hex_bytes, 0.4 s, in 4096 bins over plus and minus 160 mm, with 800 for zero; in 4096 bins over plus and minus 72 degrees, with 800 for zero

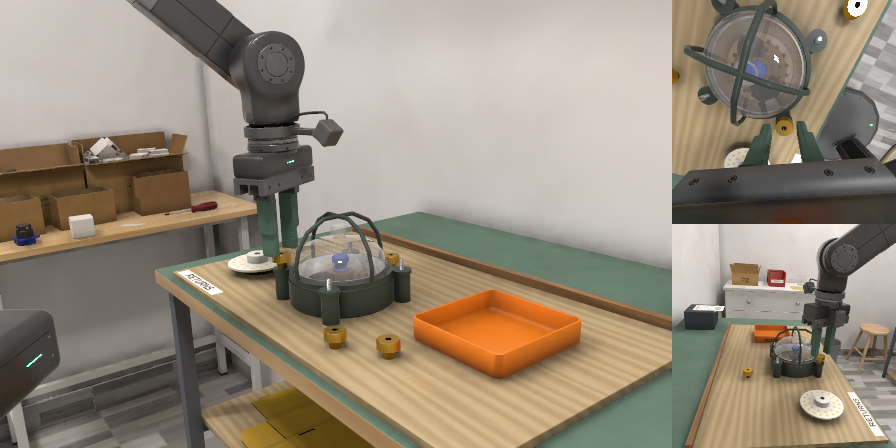R -82 214 769, 0 100 0, -50 0 -87, 31. Camera 298, -1 24 97, 100 5 0

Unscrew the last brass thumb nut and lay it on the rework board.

803808846800800800FED
